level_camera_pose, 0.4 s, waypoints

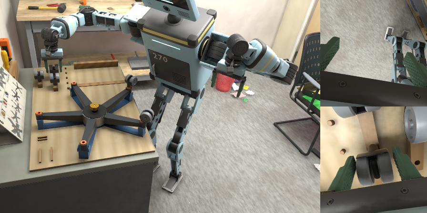R -529 860 1481, 1 100 -6, -95 -1 -32, 62. L 349 655 1085, 0 100 0, -85 0 53, 110. Base. Camera 930, 5 58 81, 100 -9 0
R368715620501600494405499468062 L587664521500600500415500553110 B500500500

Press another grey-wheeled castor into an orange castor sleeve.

R368715620501600494405499468039
